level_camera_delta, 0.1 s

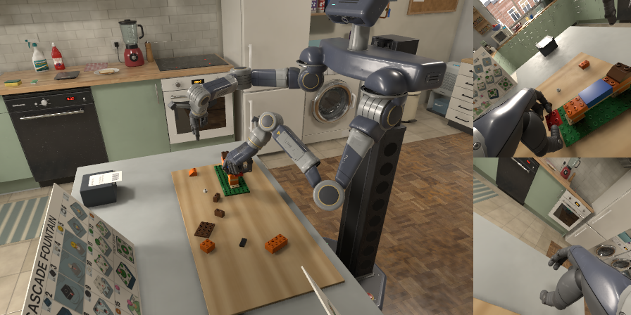R -188 570 1274, 1 100 0, -21 0 98, 50, tips 15 14 124, 24 79 126, 7 79 125, -10 40 66, -21 39 59. L -14 617 1013, -1 100 7, 98 0 20, 16, tips 17 -25 108, 17 -66 109, 6 -45 63, -10 -43 56, -22 -42 51. Base. Camera 699, -1 47 88, 100 3 0

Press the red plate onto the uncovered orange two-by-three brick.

R500500500500500500500t500499500i500500500m500500500r500500500l500500499 L482499532502498501484t500488495i502513494m500500500r500500500l500500501 B500500500
